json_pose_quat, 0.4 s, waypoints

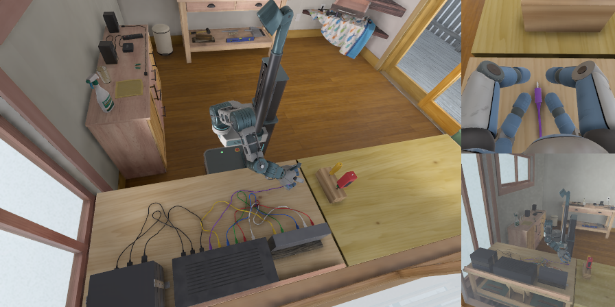R -180 522 67, -74 -1 -67, 46 71 -53, 37, tips 0 -28 157, 28 0 157, 0 28 158, -28 0 158. Base. Camera 362 961 1083, -18 -54 -82, -97 23 7
{"arm": {"position": [-0.180, 0.522, 0.067], "rotation": [0.376, -0.344, -0.846, 0.159], "gripper": 0.037, "thumb": [0.000, -0.028, 0.157], "index": [0.028, 0.000, 0.157], "middle": [0.000, 0.028, 0.158], "ring": [-0.028, 0.000, 0.158]}, "base": [0.000, 0.000, 0.000]}

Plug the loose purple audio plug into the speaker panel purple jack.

{"arm": {"position": [-0.178, 0.522, 0.034], "rotation": [0.371, -0.319, -0.855, 0.170], "ring": [-0.029, 0.000, 0.158]}}
